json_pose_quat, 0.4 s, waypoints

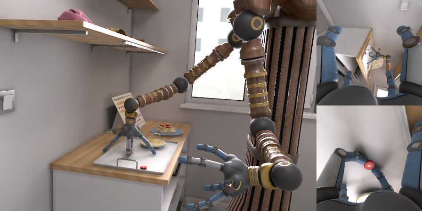R 641 63 4, 0 0 -100, 21 -98 0, 28, tips 0 -24 162, 142 0 161, 0 24 162, -141 0 162. L 239 562 142, 92 -31 -25, 39 62 67, 195, tips 0 110 179, 110 0 179, 0 -110 179, -110 0 179. Base. Camera 213 1417 512, 20 -97 -16, -98 -21 5
{"right": {"position": [0.641, 0.063, 0.004], "rotation": [0.001, 0.994, 0.108, 0.000], "gripper": 0.028, "thumb": [0.000, -0.024, 0.162], "index": [0.142, 0.000, 0.161], "middle": [0.000, 0.024, 0.162], "ring": [-0.141, 0.000, 0.162]}, "left": {"position": [0.239, 0.562, 0.142], "rotation": [0.596, 0.411, 0.676, 0.136], "gripper": 0.195, "thumb": [0.000, 0.110, 0.179], "index": [0.110, 0.000, 0.179], "middle": [0.000, -0.110, 0.179], "ring": [-0.110, 0.000, 0.179]}, "base": [0.000, 0.000, 0.000]}

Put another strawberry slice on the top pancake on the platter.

{"right": {"position": [0.641, 0.063, 0.009], "gripper": 0.026, "thumb": [0.000, -0.023, 0.162], "index": [0.140, 0.000, 0.164], "middle": [0.000, 0.022, 0.162], "ring": [-0.135, 0.000, 0.166]}, "left": {"rotation": [0.595, 0.412, 0.676, 0.137]}}
